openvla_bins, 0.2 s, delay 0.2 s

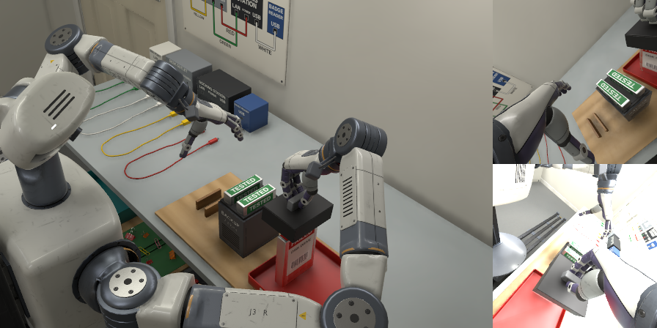R 104 72 1126, -6 79 61, -71 -46 53, 11, tips 16 32 124, 22 57 126, 4 58 125, -12 57 122, -28 54 109. L -81 -40 1289, -2 79 62, -86 30 -41, 96, tips 15 26 115, 21 -121 115, 4 -121 116, -12 -121 112, -27 -114 95. Base. Camera 998, 1 -78 -62

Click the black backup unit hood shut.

104 113 152 128 128 128 0 128 128 128 128 128 128 128 128 128 128 128 128 128 128 128 110 113 142 128 128 128 255 128 128 128 128 128 128 128 128 128 128 128 128 128 127 128 128 128 128
